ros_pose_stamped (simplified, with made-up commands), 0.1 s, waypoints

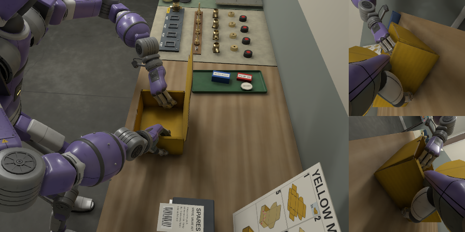R 524 -98 20, 52 9 -85, -6 100 7, 6, tips 12 37 123, 21 57 123, 4 57 124, -12 58 121. L 516 120 20, 53 -8 -84, 1 100 -9, 6, tips 13 -35 123, 21 -57 123, 5 -56 124, -13 -57 121. Base. Camera 604 -723 813, -5 70 -71, 100 9 1
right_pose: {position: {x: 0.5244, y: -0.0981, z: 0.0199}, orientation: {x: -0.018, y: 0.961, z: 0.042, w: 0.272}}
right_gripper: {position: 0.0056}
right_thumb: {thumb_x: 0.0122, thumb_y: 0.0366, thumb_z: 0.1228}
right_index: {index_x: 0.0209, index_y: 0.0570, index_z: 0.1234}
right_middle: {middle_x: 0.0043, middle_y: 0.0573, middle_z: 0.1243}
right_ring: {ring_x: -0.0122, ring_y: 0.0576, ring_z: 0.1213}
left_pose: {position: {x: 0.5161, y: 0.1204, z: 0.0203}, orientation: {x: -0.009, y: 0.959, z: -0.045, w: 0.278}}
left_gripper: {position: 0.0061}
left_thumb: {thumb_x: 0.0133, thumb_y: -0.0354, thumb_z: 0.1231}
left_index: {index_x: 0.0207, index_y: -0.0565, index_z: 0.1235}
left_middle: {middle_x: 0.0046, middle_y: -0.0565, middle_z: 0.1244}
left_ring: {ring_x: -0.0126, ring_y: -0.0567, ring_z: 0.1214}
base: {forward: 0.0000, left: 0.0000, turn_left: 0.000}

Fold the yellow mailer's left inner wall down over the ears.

right_pose: {position: {x: 0.5261, y: -0.1014, z: 0.0061}, orientation: {x: -0.023, y: 0.958, z: 0.050, w: 0.281}}
right_gripper: {position: 0.0000}
right_thumb: {thumb_x: 0.0152, thumb_y: 0.0436, thumb_z: 0.1208}
right_index: {index_x: 0.0209, index_y: 0.0560, index_z: 0.1234}
right_middle: {middle_x: 0.0044, middle_y: 0.0554, middle_z: 0.1230}
right_ring: {ring_x: -0.0121, ring_y: 0.0566, ring_z: 0.1213}
left_pose: {position: {x: 0.5182, y: 0.1207, z: 0.0050}, orientation: {x: -0.007, y: 0.958, z: -0.042, w: 0.284}}
left_gripper: {position: 0.0000}
left_thumb: {thumb_x: 0.0153, thumb_y: -0.0413, thumb_z: 0.1221}
left_index: {index_x: 0.0207, index_y: -0.0565, index_z: 0.1245}
left_middle: {middle_x: 0.0038, middle_y: -0.0550, middle_z: 0.1234}
left_ring: {ring_x: -0.0122, ring_y: -0.0549, ring_z: 0.1206}
base: {forward: 0.0005, left: -0.0004, turn_left: 0.000}
